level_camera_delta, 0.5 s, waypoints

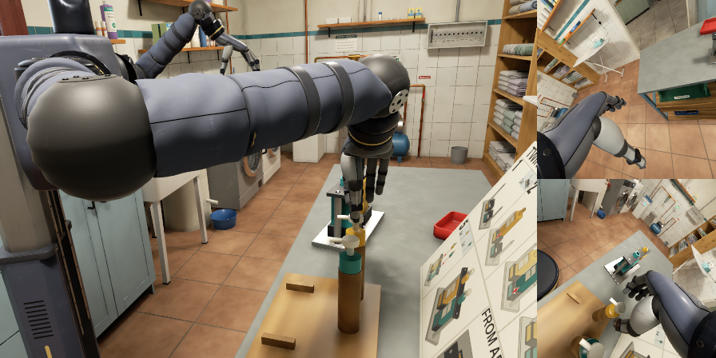R 126 244 565, 0 100 0, 14 0 99, 49, tips 15 15 125, 21 79 126, 4 78 126, -13 79 122, -28 81 109. L -101 79 1292, 0 100 0, -98 0 -21, 96, tips 15 12 123, 21 -106 124, 4 -106 125, -13 -107 122, -28 -104 102. Base. Camera 425, -2 32 95, 100 5 0

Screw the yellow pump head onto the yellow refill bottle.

R499548499500500501499t500500500i500500500m500500500r500500500l500500500 L500500500 B500500500
